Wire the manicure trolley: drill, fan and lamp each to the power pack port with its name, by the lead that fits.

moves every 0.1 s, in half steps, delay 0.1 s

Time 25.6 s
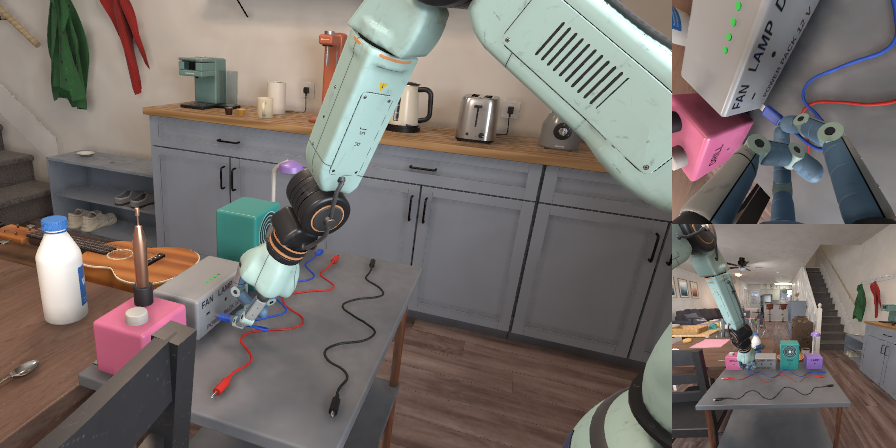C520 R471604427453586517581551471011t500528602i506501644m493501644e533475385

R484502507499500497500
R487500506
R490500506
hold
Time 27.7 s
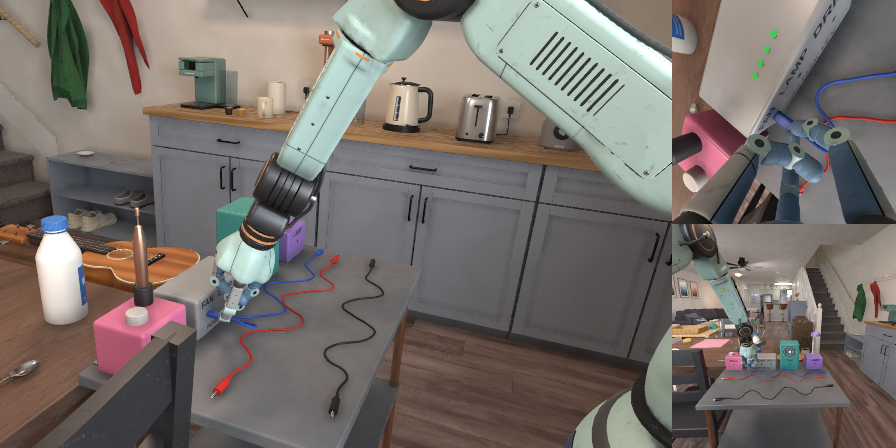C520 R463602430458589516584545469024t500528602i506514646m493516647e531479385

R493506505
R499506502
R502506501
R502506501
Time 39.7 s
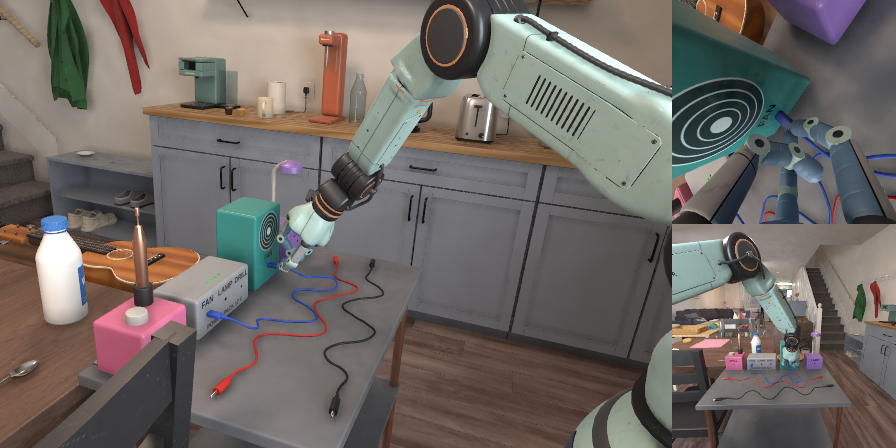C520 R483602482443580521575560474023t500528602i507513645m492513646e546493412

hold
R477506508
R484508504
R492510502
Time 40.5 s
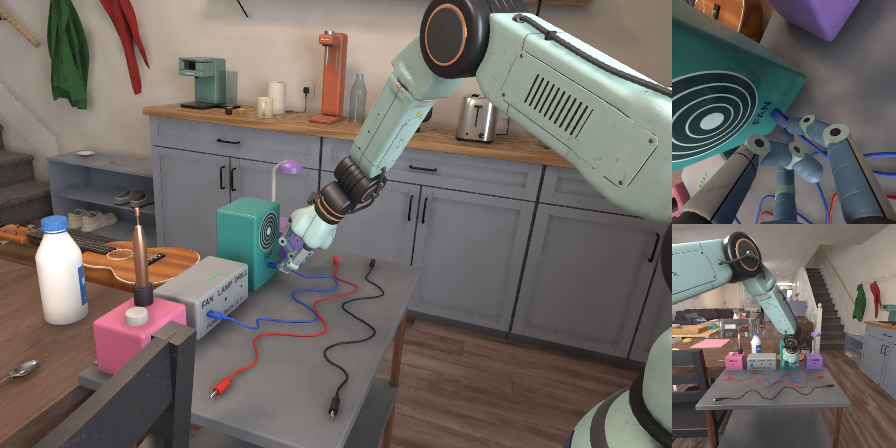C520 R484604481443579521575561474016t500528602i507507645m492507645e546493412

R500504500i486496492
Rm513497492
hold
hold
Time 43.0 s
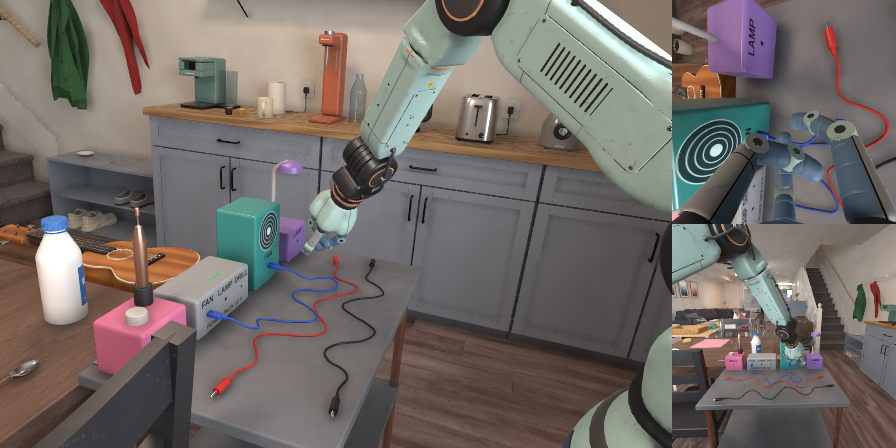C520 R500595488464581546551559437024t500528602i514508646m486508646e548480405

R532508532503534499500
R529514533504536500500
R526520536506538501500
R519524539508536502500
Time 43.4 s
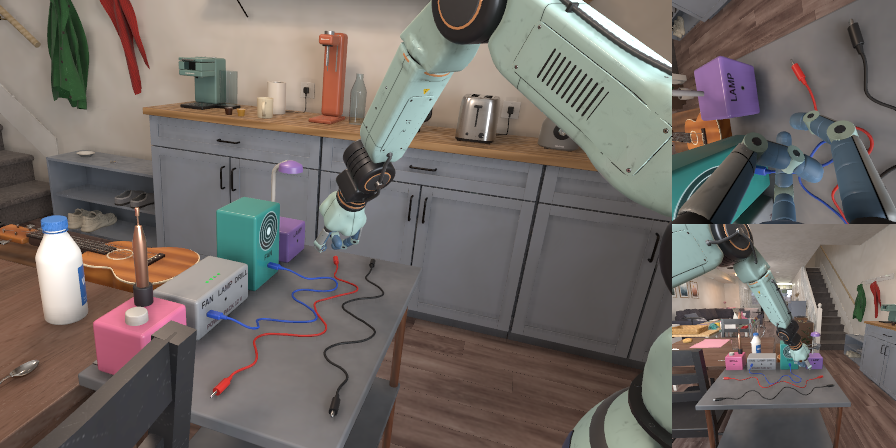C520 R508597495478580556532560427024t500528602i514508646m486508647e548483407

R513530538510534503500
R507532532508530502500
R503528527507524504500
R501522519505518503500
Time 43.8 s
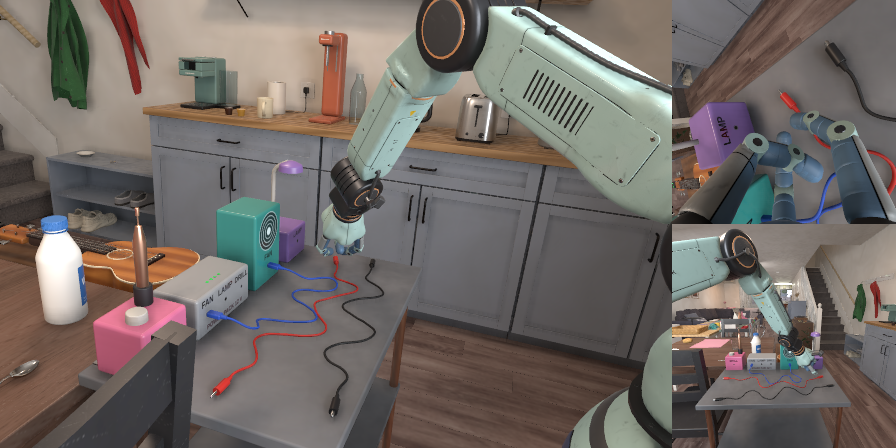C520 R512603503492576564512565425024t500528602i514508646m486508647e544492410

R499516513504512500500
R499510506
R499502502502502501500
hold
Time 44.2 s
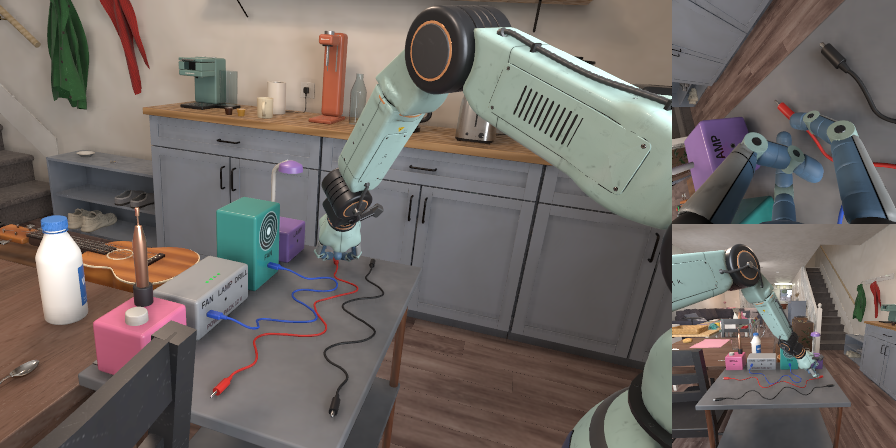C520 R512607507497574567504567426024t500528602i514508646m486508647e542497412

hold
R502510504500498500500
R507520508
R507522508500498500500
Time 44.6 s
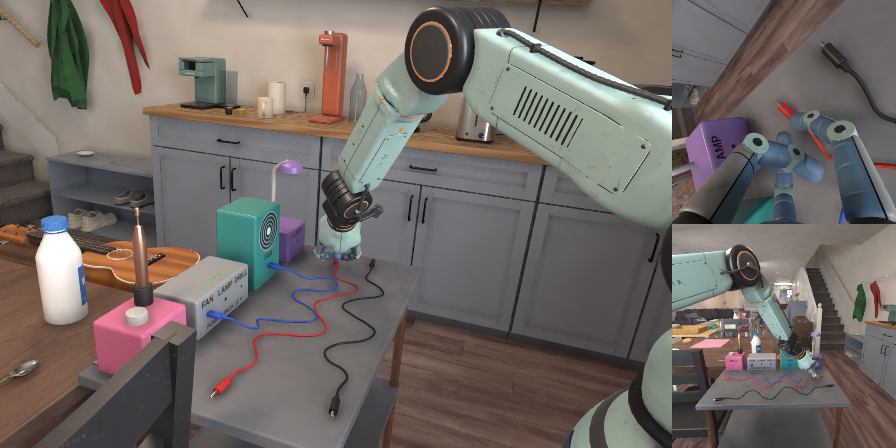C520 R512608507497574567503567426024t500528602i514508646m486508647e542498412

R502518508500498500500
R501514505
R501510503
hold
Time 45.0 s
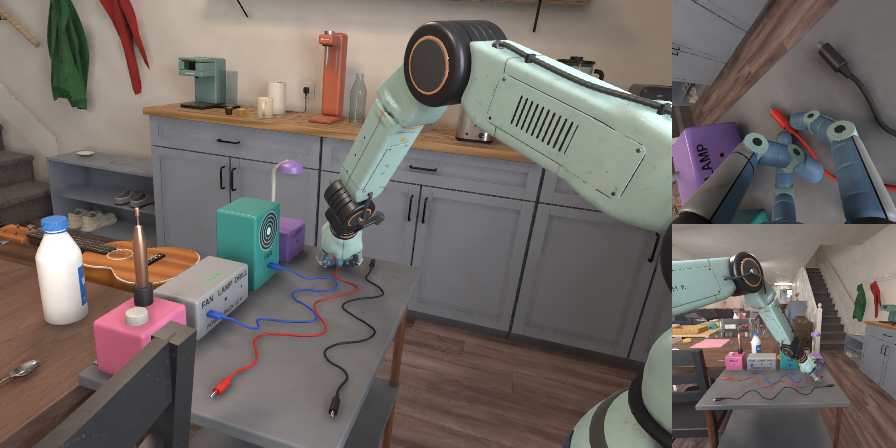C520 R513612509496574567504567426024t500528602i514508646m486508647e543502414

Rm500501500
Ri500500501
Rm500502500
Ri490494498m510496497
Ri479488488m519490489
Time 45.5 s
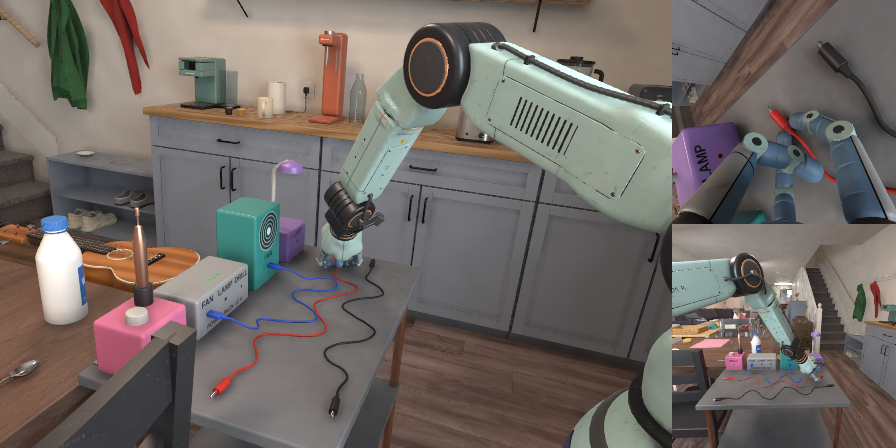C520 R513612509496574567504567426023t500528602i513507647m487507646e543502414

hold
Ri486494491m512495492
Ri486499492m512500494
hold
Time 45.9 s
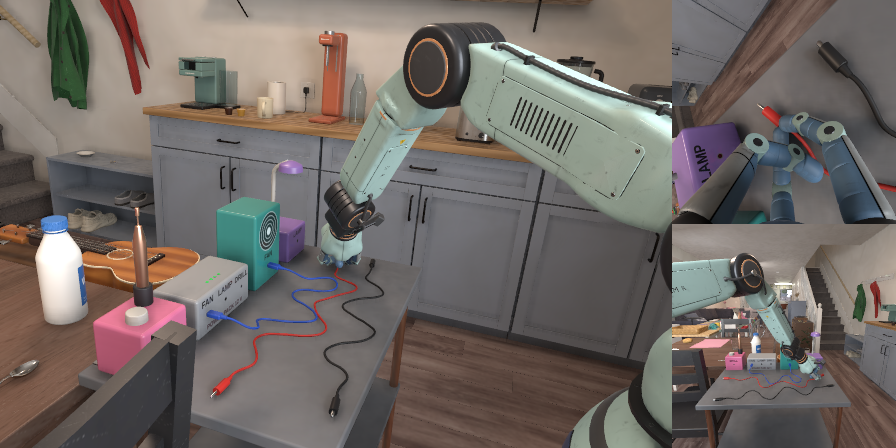C520 R513612509496574567504567426012t500528602i507499643m493500643e543502414

hold
hold
hold
hold
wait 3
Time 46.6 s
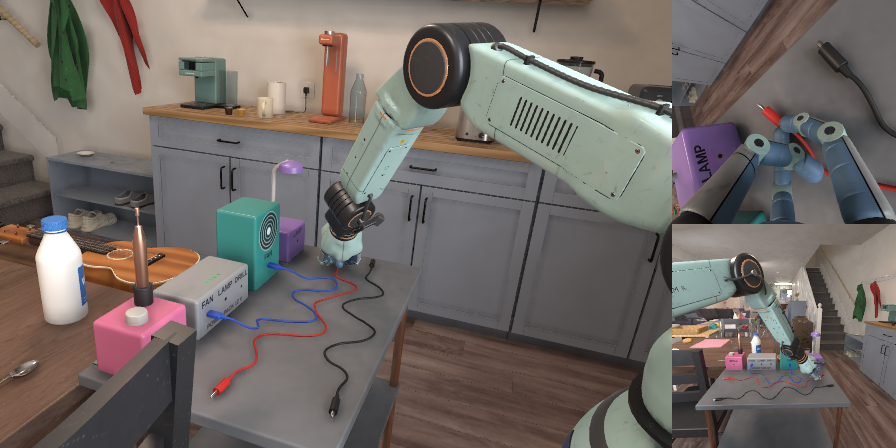C520 R513612509496574567504567426012t500528602i507500644m493501643e543502414

hold
hold
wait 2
R505480499498494499500
R511460493498488496500
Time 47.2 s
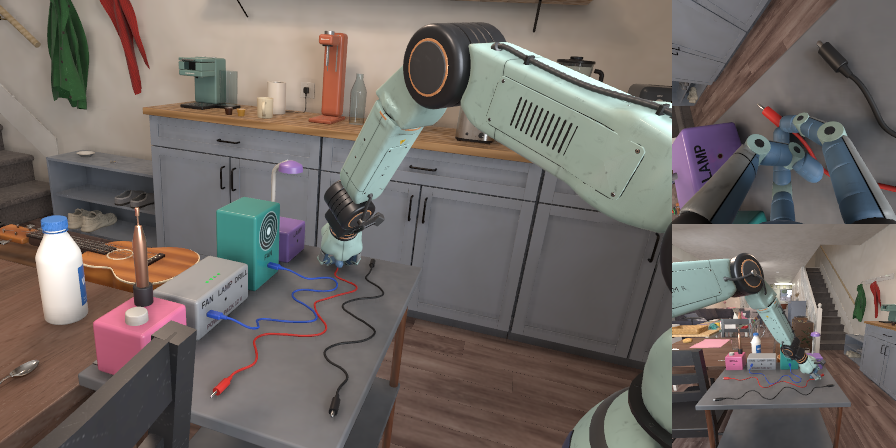C520 R513612509496574567505567426012t500528602i507500644m493501643e543502414

R509446477496480495500
R501448459492474493500
R488464445491470492500
R477482436488468493500
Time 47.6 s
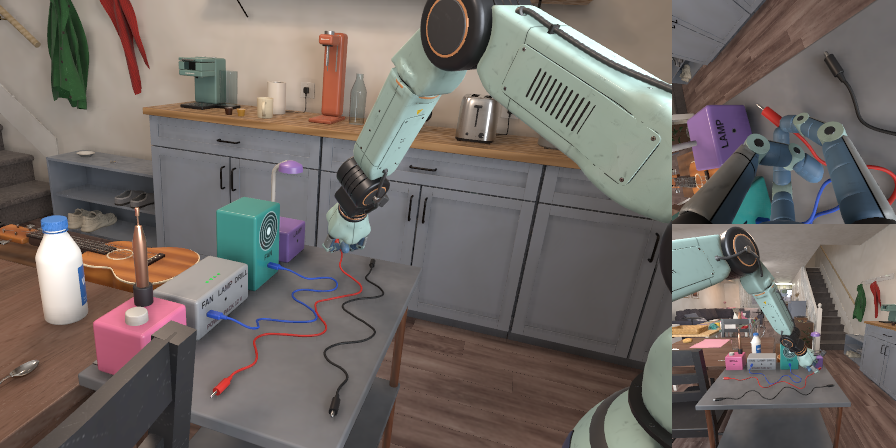C520 R513601502488577563520564426012t500528602i507500644m493501643e546490411

R473496431488468493500
R472500428490468494500
R471500427490468494500
R471500427490468497500
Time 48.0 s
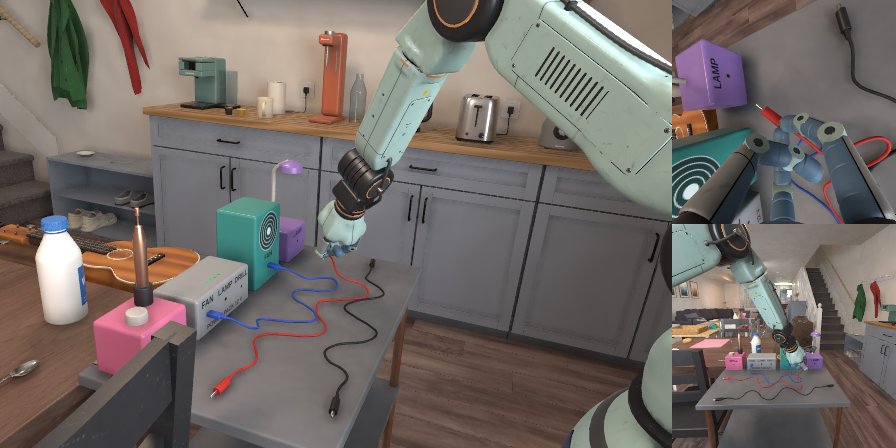C520 R507600487478582552541556428012t500528602i507500644m493501643e546482405

R473502431490468497500
R474502434492470498500
R472500433494470499500
R471500430494468499500
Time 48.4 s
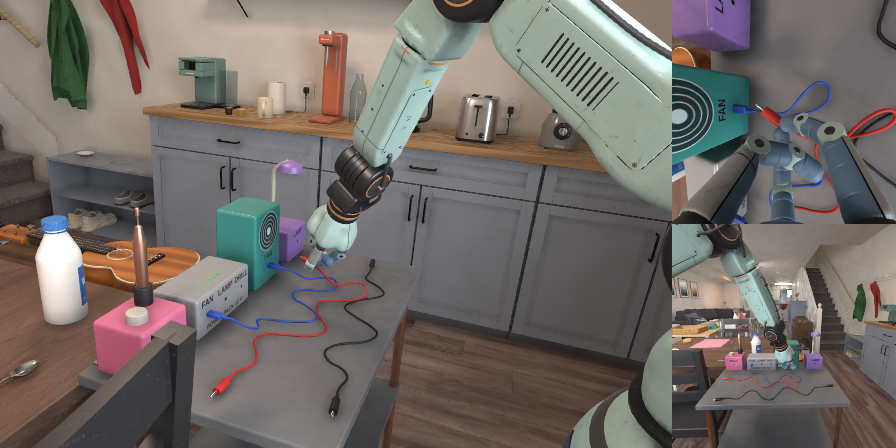C520 R500599472469586541559551437012t500528602i507500644m493501643e545477400

R469502431494466499500
R468504435493466500500
R464508447495466501500
R460514458496468502500
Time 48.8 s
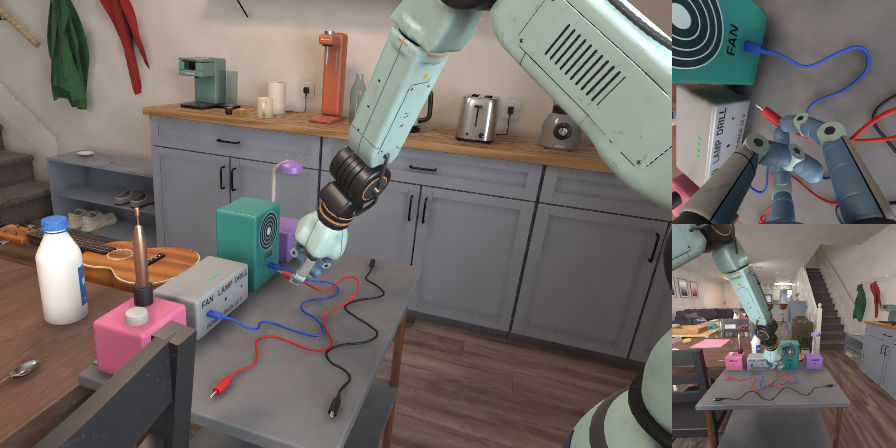C520 R492600457461588528574548452012t500528602i507500644m493501643e544474396

R460518477498474503500
R463520492500478504500
R471516502501484505500
R479512504502490504500
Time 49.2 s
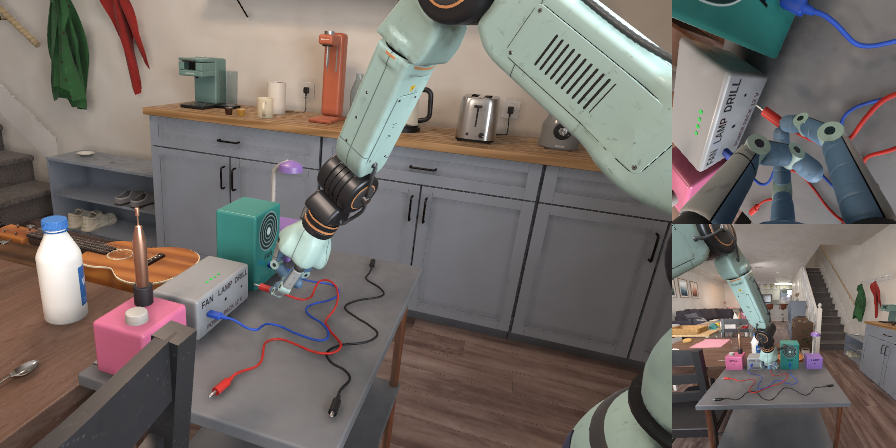C520 R484604452454587519580550467012t500528602i507500644m493501643e541478397

R488506505501494503500
hold
hold
hold
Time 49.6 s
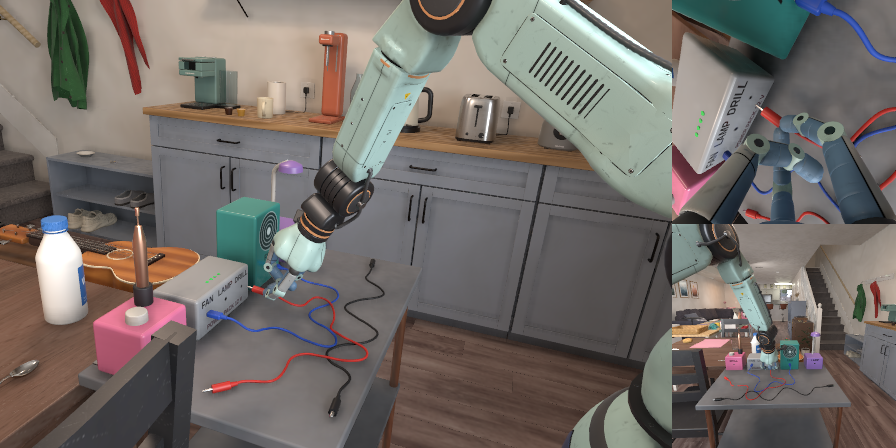C520 R481605453452586518581551470012t500528602i507500644m493501643e540481399

hold
hold
hold
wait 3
R493502500499500497500
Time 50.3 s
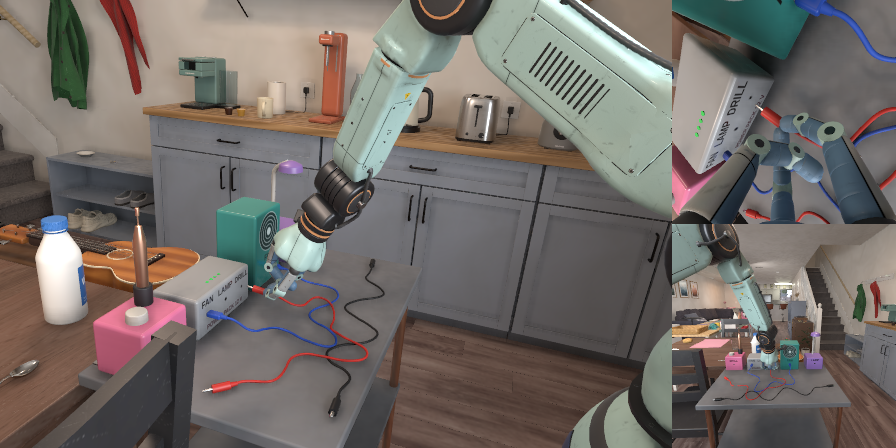C520 R481605453452586518580551470012t500528602i507500644m493501643e540481399

R487502502499502495500
R488502505500502493500
R491502504499502495500
R491500504
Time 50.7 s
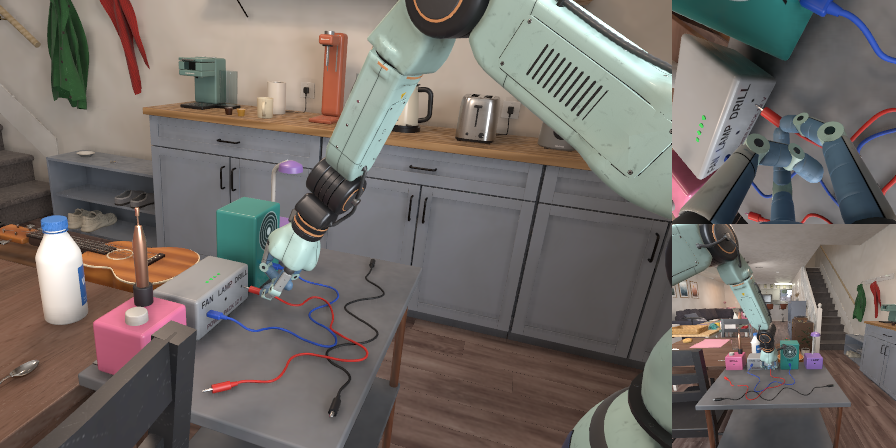C520 R480605453455588518582548469012t500528602i507500644m493501643e539482398

R491500504
R492500502
R495500501
hold
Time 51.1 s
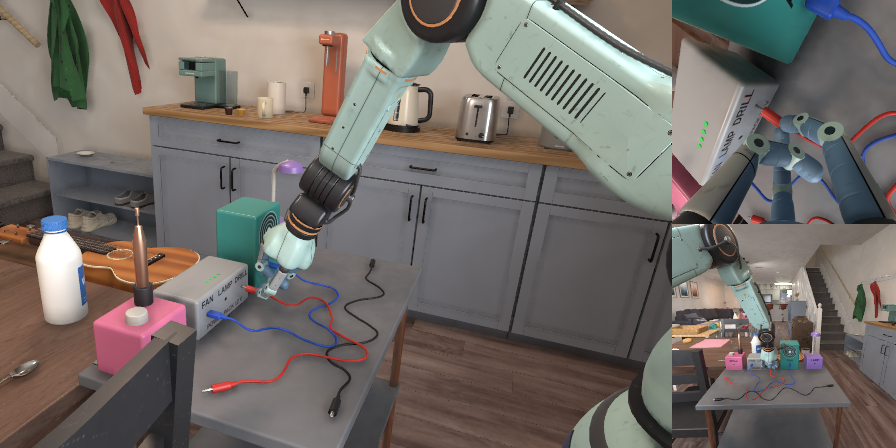C520 R478606454456588518582547468012t500528602i507500644m493501643e538483398

R497500501
hold
hold
hold
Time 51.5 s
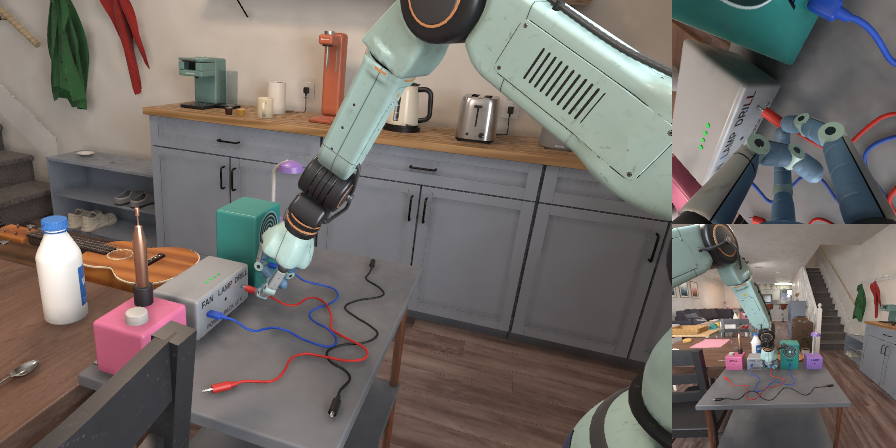C520 R477606454456588518582547468012t500528602i507501644m493502644e538483398

hold
hold
hold
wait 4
R496496502500498500500
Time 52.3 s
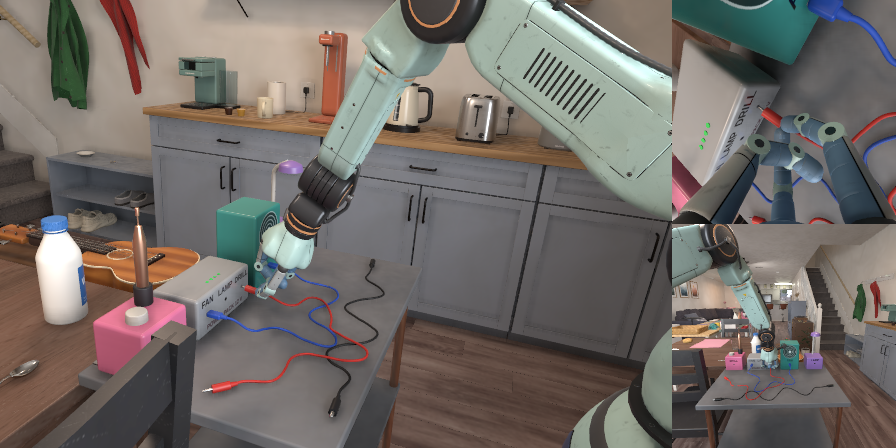C520 R477606454456588518582547468012t500528602i507501644m493502644e538483398

R491492504
R487492506
R483494506
R481496505
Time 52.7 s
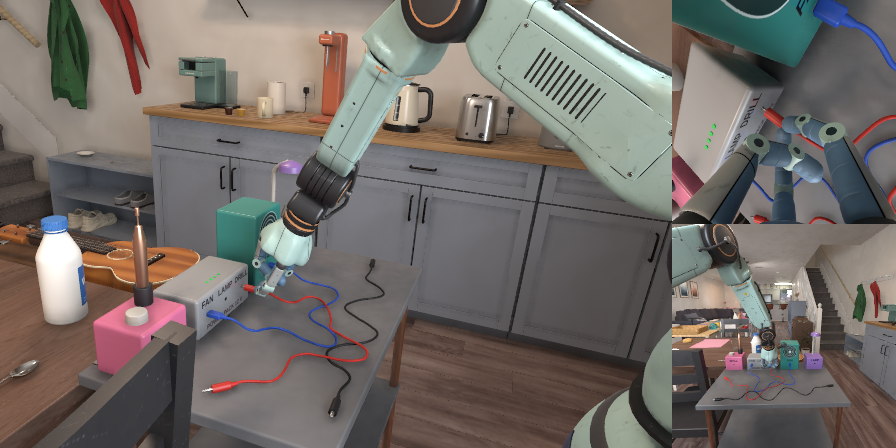C520 R476604455456588517583547469013t500528602i507503644m493504644e538483398

R480494507
R477494508
R474494508
R475494511
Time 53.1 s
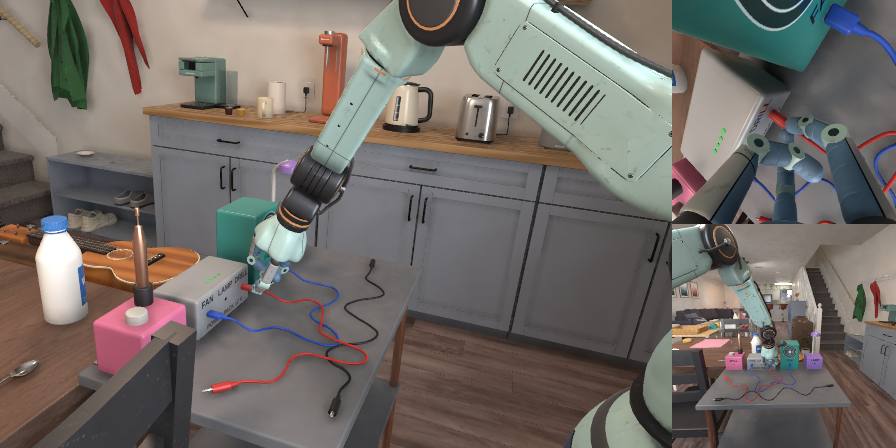C520 R473603455457588517583547469017t500528602i507507645m492508645e537484398

R472494512
hold
R479500509
hold
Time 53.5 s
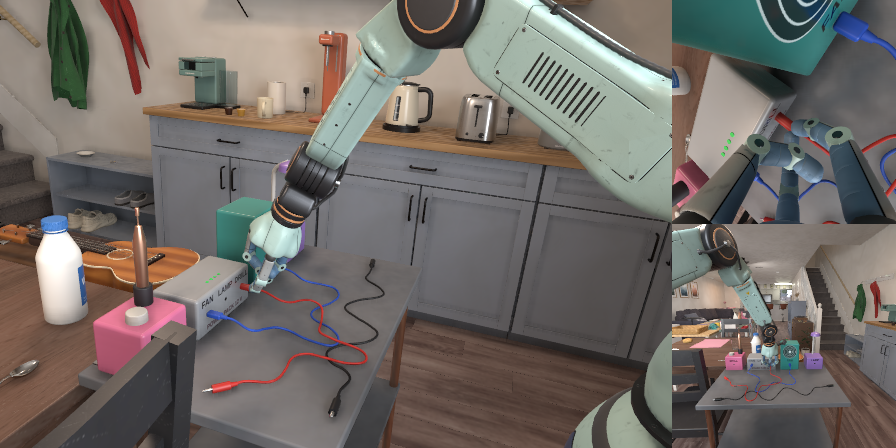C520 R472602456457589517583546469025t500528602i507514646m492515646e536485398

hold
R488504505
R495506501
R500506500
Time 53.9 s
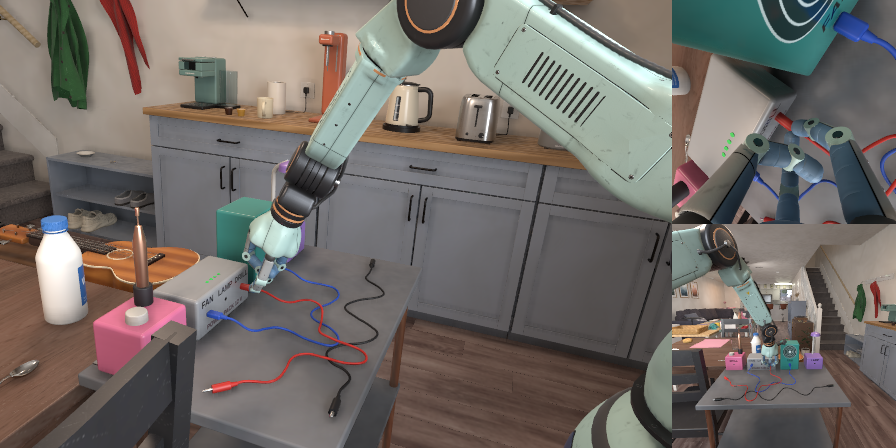C520 R472602456457589517583546469024t500528602i507514646m492515646e536485398

R503506499
R502506501
R500504500
Ri486493491m513494492
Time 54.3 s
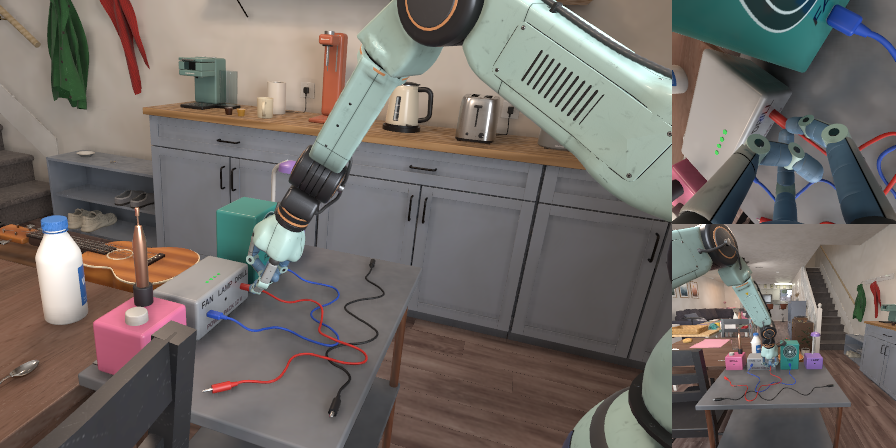C520 R474603455457588517583547469016t500528602i507506645m492507645e537484398

R497500501i485495491m513496493
hold
hold
Ri510506499m490506499
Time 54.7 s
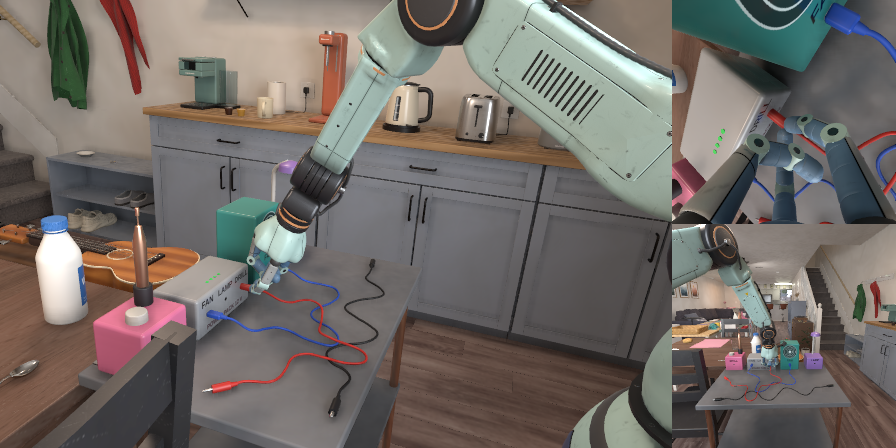C520 R474604455456588517583547469015t500528602i507505645m492506645e537484398

Ri512507498m488507498
hold
Ri506502501m494502501
Ri499498503m502498503
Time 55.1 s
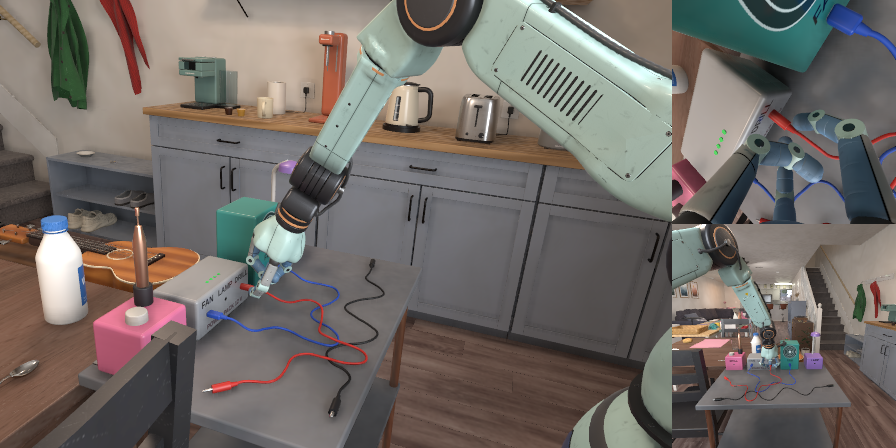C520 R473604455456588517583547469030t500528602i517511643m482512643e537484398

Ri496497503m504496503
Rm505497502
Ri497498501m503498501
hold
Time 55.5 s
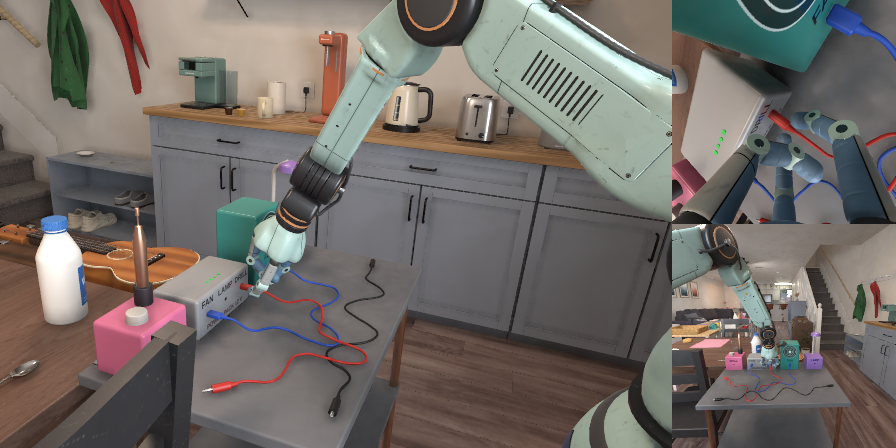C520 R474604455456588517583547469025t500528602i515508646m485509646e537484398

Rm501499500
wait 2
R511484497500494500500
R522466490502488501500
R529458473501482503500
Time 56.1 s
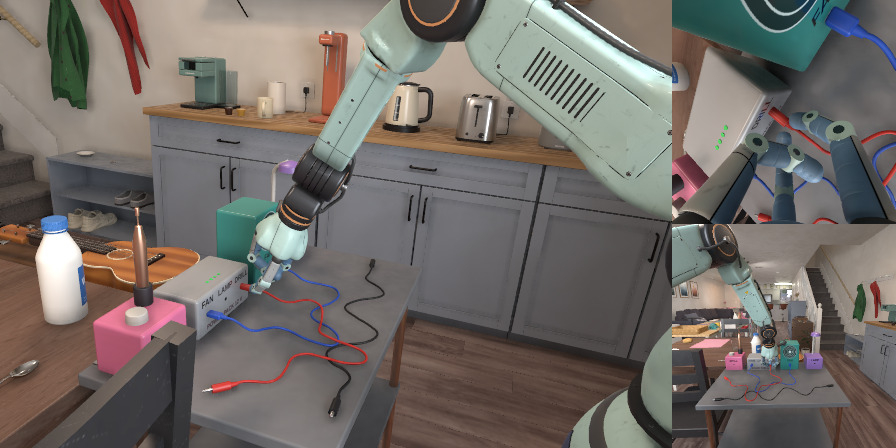C520 R475601455455588516583547472024t500528602i513508647m487508646e538483398

R532460454498476503500
R526478436496470502500
R517496422494468503500
R514502413494466503500
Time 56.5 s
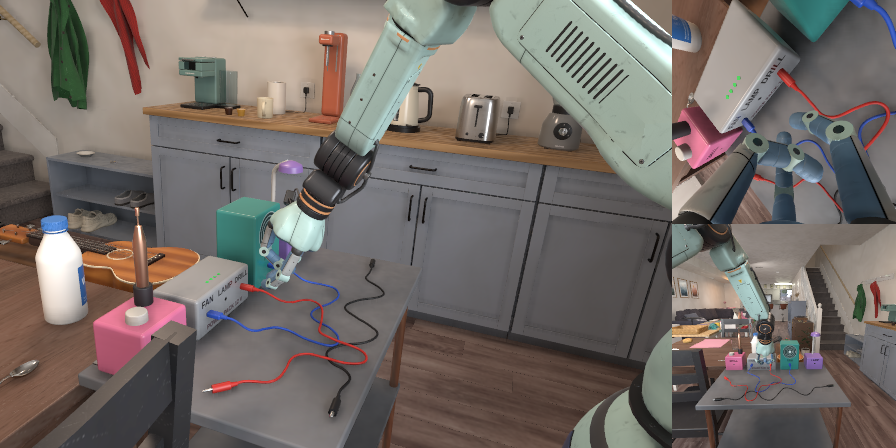C520 R481595443451587506586549488023t500528602i513508647m487508646e543474394

R512504412494466506500
R513506410493468508500
R513506410495468509500
R508508414497468510500
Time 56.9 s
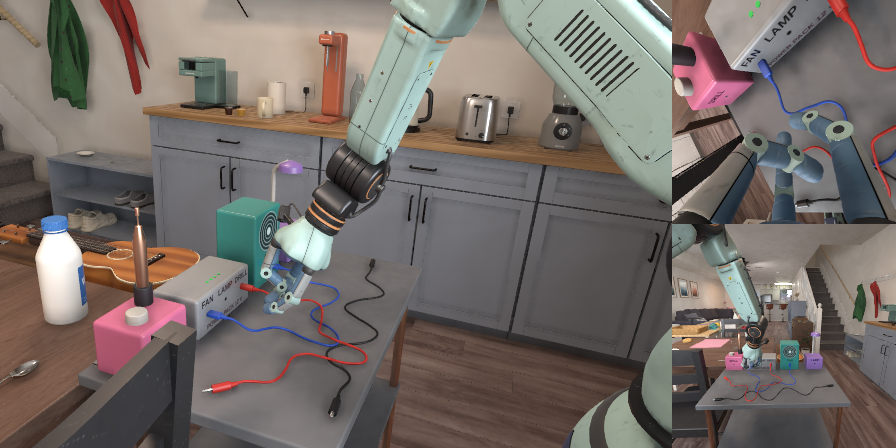C520 R483595423447584490584553507023t500528602i513508647m487508646e544470391

R505514420496470511500
R497526429495470513500
R488534442496472514500
R482536459499476513500
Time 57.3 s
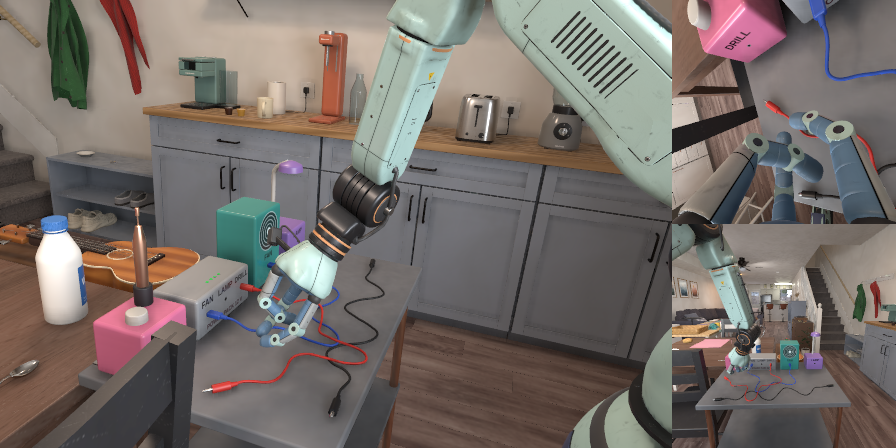C520 R483599406444579476575561524023t500528602i513508647m487508646e542471389

R480536475502482513500
R483530485502488508500
R487520490501492505500
R493510496
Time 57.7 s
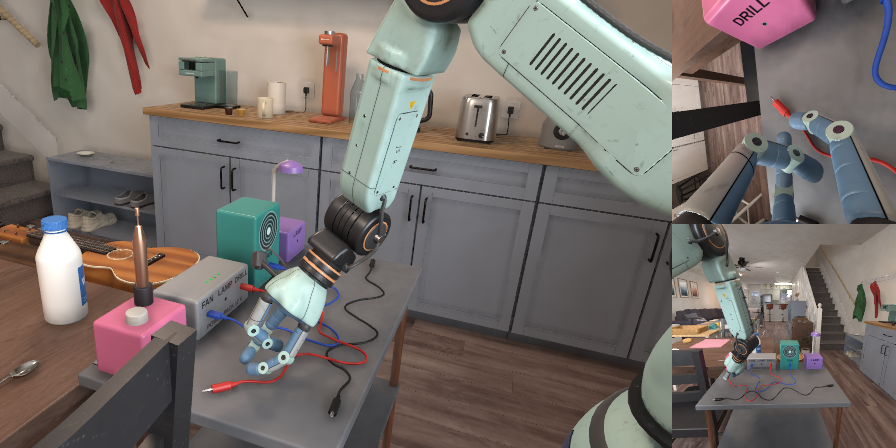C520 R479606400441575470567566534023t500528602i513508647m487508646e536478392

hold
hold
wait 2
R493508496500502500500
R484518491500504500500
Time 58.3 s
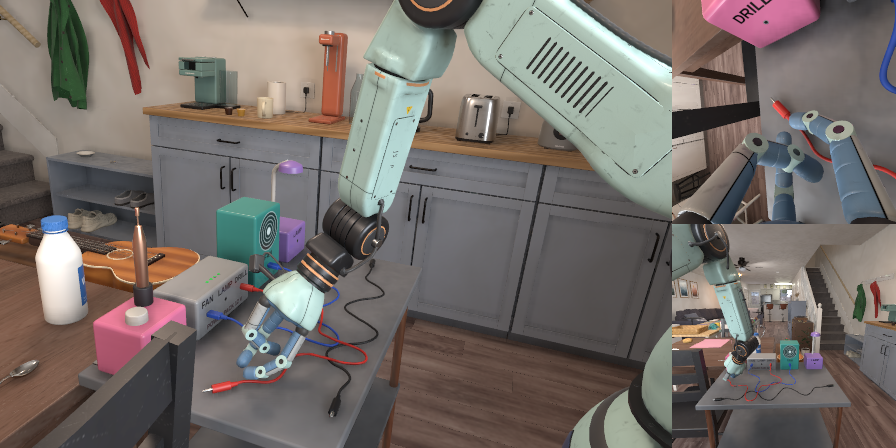C520 R479607400441575470566567534023t500528602i513508647m487508646e535480393

R483522493500506500500
R487522495
R491516495
R495510497
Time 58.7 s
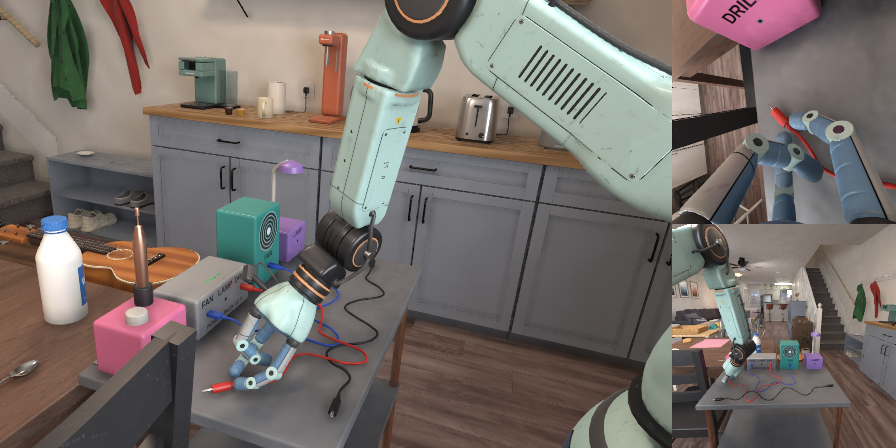C520 R475611399440574471567567532023t500528602i513508647m487508646e532483392

hold
hold
Ri491496498m509495498
Ri480489489m520489489
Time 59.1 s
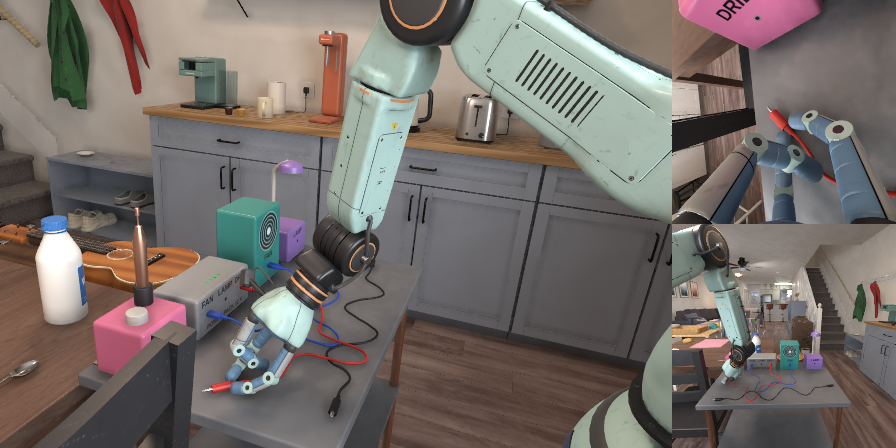C520 R475612398440574471567567532023t500528602i513507646m487507646e531484392

Rm519490489
Ri487495491m514495491
Ri487500493m513499493
Rm513500493
